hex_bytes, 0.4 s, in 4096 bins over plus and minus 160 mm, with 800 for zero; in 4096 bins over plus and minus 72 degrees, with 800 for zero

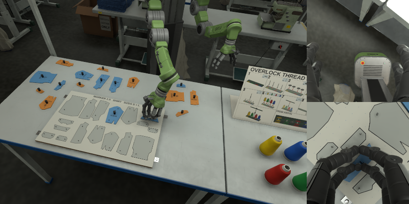R 19 779 589, -35 91 -24, -56 0 83, 0, tips 18 -4 146, 18 9 146, -18 12 147, -18 -12 147. L 526 741 1019, 6 98 -17, -94 0 -34, 126, tips 18 74 147, 18 -74 147, -18 -74 147, -18 74 147. Base. Camera 826, 4 75 66, 100 -6 0

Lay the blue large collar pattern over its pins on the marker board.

7E3801844800800800FFB80078A80D80085C80C80085480A8007AA80A800800800800800800000800800800800800800800800800800800800800800800
